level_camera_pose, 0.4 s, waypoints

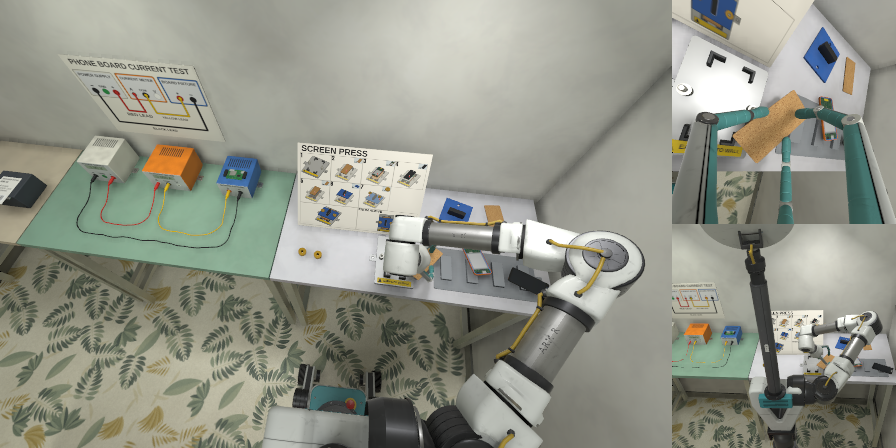R 279 916 404, 45 81 37, 88 -32 -35, 49, tips 0 -33 199, 22 13 198, -28 21 199. Base. Camera 996, 0 87 50, 100 0 0
R570729351545581537588468465049t500500500i500500500m500500500 B500500500

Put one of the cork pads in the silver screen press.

R551732358514585550595474517034t500505499m506493499
